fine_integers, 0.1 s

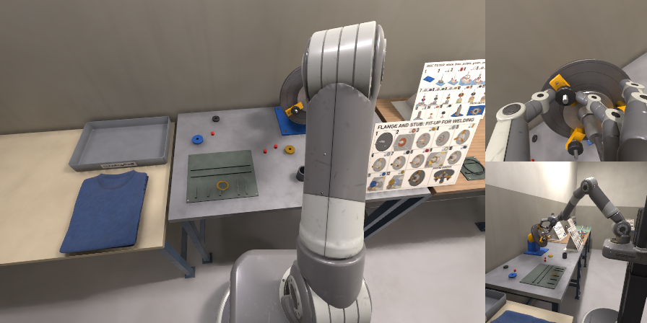R 823 -153 1171, 90 10 -42, -20 -77 -61, 35, tips 0 -31 176, 30 103 172, 0 27 178, -30 103 172. Base. Head 0 54. Camera 13 156 1694, 59 0 -81, 0 -100 0
82339,-15305,117101,-22152,7183,-13598,3523,0,-3134,17583,3035,10277,17220,0,2719,17757,-3034,10284,17201,0,0,0,-10,9401

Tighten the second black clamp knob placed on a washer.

82330,-15283,117075,-22161,7158,-13602,2022,0,-2932,17583,3034,10672,16985,0,2523,17757,-3034,10683,17064,-4,-4,-1,-8,9396
